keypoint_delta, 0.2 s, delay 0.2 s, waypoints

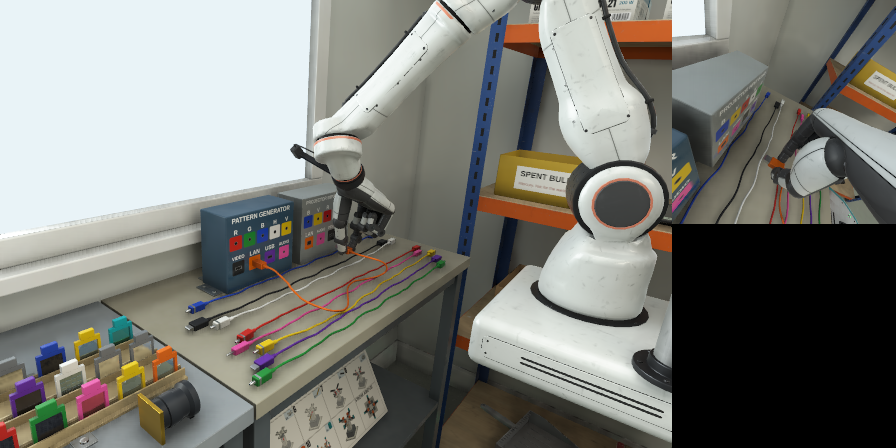R 49 348 955, -12 99 10, 66 0 75, 1, tips 24 51 176, 23 83 178, 10 64 89, -15 61 79, -31 59 72. Base. Camera 427, 2 30 95, 100 -6 0

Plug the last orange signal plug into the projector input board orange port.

R501501501503499503497500496t502510497i501489497m500500500r501499500l501499501 B500500500
